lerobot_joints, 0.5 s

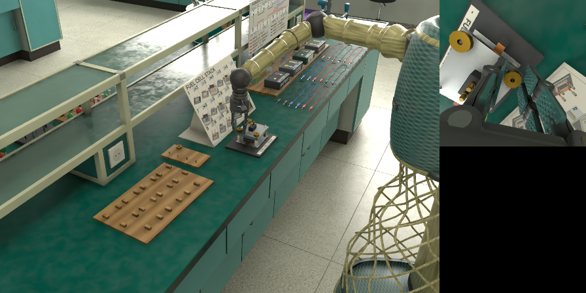R joints 86 51 78 100 85 75 143, 747 -274 922, 0 0 -100, 100 -5 0, 29. Torso joints 764. Base. Camera 674 1484 1934, 8 -84 -53, -100 -9 0
{"j1.pos": 85.9, "j2.pos": 51.3, "j3.pos": 77.7, "j4.pos": 100.2, "j5.pos": 84.8, "j6.pos": 75.3, "j7.pos": 142.6, "grip.pos": 26, "t1.pos": 764.5, "forward.pos": 0.0, "left.pos": 0.0, "turn_left.pos": 0.0}

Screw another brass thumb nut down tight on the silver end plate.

{"j1.pos": 87.3, "j2.pos": 51.1, "j3.pos": 75.9, "j4.pos": 100.3, "j5.pos": 85.5, "j6.pos": 74.6, "j7.pos": 85.3, "grip.pos": 26, "t1.pos": 763.7, "forward.pos": 0.0, "left.pos": 0.0, "turn_left.pos": 0.0}
